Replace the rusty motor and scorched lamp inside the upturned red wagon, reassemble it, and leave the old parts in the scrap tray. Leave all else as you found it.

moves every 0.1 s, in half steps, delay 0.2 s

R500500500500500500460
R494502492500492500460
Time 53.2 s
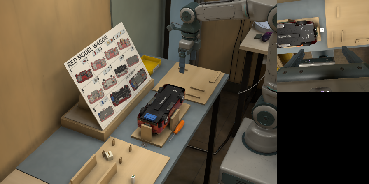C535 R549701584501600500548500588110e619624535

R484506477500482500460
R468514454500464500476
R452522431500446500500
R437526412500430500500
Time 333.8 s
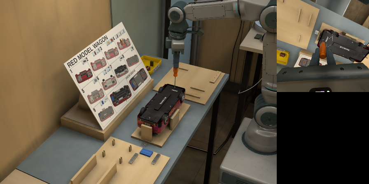C535 R536697578500600500498500400017e613624537

R502498499502382499500
R500500500502378499500
R500500500500378500500
R502500499500378500500
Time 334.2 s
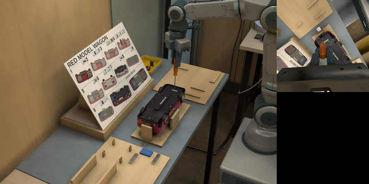C535 R536696578500600500569500427017e613624537

R503500500502378499500
R502500499502378499500
R500500500502378499500
R503500500500376500500
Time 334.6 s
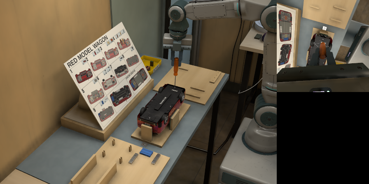C535 R536696578500600500600500508017e613624537

R503500500500376500500
R501500502502378499500
R501500502502378499500
R501500502502378499500
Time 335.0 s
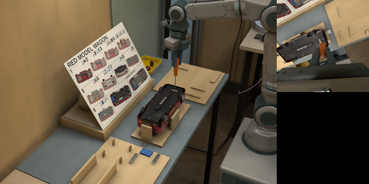C535 R536696578500600500556500583017e613624537

R500500503500376500500
R498500501500376500500
R498500501503378500500
R500500500503378500500
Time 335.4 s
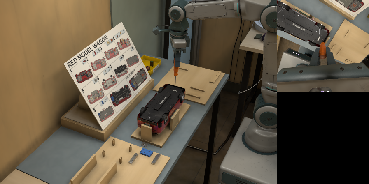C535 R536696578500600499470501595017e613624537

R500498500502378499500
R498500501502378499500
R498500501500376500500
R500500500500376500500
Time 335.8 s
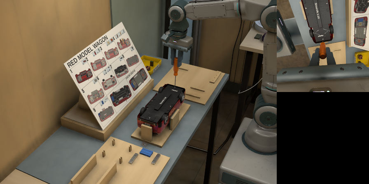C535 R536696578500600500407500536017e613624537

R498500501500378500500
R498504501503386500500
R500508500503426500500
R502510499500480500500
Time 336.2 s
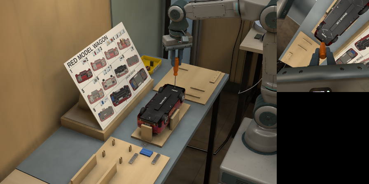C535 R536697579500600500413500451017e613624537

R500506500498546501500
R500506500498596501500
R500506500498618501500
R500506500497624500500
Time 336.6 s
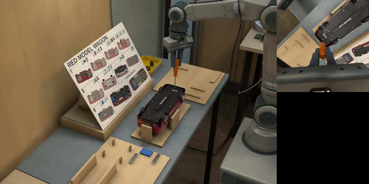C535 R536698579499600500408499462017e613624537

R500506500497624500500
R500506500500624500500
R502506499500626500500
R502506499498626501500
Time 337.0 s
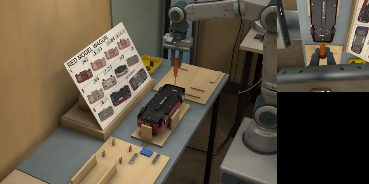C535 R536698578500600500417500556017e613624537

R500506500498626501500
R500506500497624500500
R499506498497624500500
R499506498498626501500
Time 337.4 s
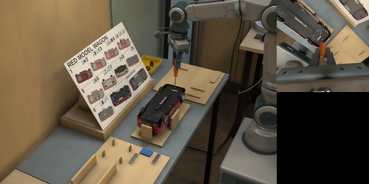C535 R536698578499600500482500598017e614624537

R499506498500626500500
R499506498497624500500
R500506500497624500500
R499506498498626501500
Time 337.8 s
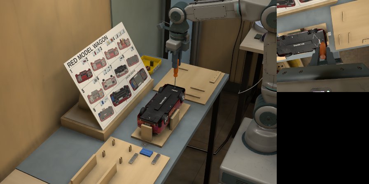C535 R536698578500600501566500575017e613624537

R499506498498626501500
R498506501497624500500
R498506501497624500500
R498506501498626501500
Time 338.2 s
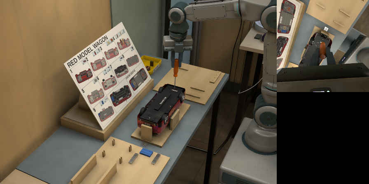C535 R536698578500600500599500485017e613624537

R500506500498626501500
R498506501498626501500
R498506501497624500500
R498506501498616501500
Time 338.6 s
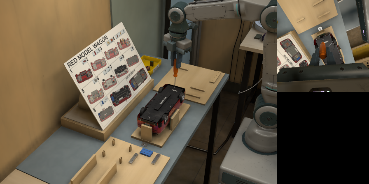C535 R536698578500600500549500413017e613624537

R500506500498576501500
hold
R500506500500506500500
hold
